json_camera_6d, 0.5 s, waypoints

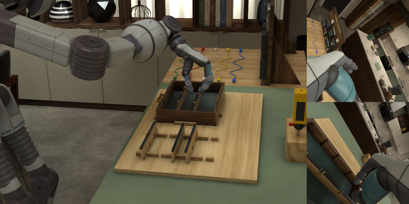R 161 -51 1898, -4 99 -10, 98 2 -22, 18, tips 21 39 153, 29 77 154, 5 77 154. L 72 -549 1723, 64 46 -61, -65 -10 -76, 119, tips 21 14 152, 30 -130 154, 6 -130 154. Camera 807, -3 -92 -38
{"right": {"position": [0.161, -0.051, 1.898], "rotation": [0.216, 0.108, 0.970, 0.976, 0.017, -0.219], "gripper": 0.018, "thumb": [0.021, 0.039, 0.153], "index": [0.029, 0.077, 0.154], "middle": [0.005, 0.077, 0.154]}, "left": {"position": [0.072, -0.549, 1.723], "rotation": [0.408, -0.884, -0.229, -0.646, -0.102, -0.756], "gripper": 0.119, "thumb": [0.021, 0.014, 0.152], "index": [0.030, -0.130, 0.154], "middle": [0.006, -0.130, 0.154]}}

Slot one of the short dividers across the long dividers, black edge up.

{"right": {"position": [0.136, 0.028, 1.714], "rotation": [0.222, -0.267, 0.938, 0.975, 0.052, -0.216], "gripper": 0.018, "thumb": [0.021, 0.039, 0.153], "index": [0.029, 0.077, 0.154], "middle": [0.005, 0.077, 0.154]}, "left": {"position": [0.072, -0.550, 1.722], "rotation": [0.407, -0.884, -0.229, -0.645, -0.101, -0.757], "gripper": 0.119, "thumb": [0.021, 0.014, 0.152], "index": [0.030, -0.130, 0.154], "middle": [0.006, -0.130, 0.154]}}
